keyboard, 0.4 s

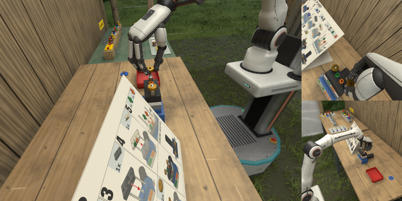R -18 250 497, 0 100 0, -90 0 -43, 20, tips 22 42 177, 30 83 179, 6 83 178, -18 76 173, -39 79 155. Camera 439, -3 63 78, 100 6 0

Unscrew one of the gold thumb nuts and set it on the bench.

> d8 r30 s8 e1 x15
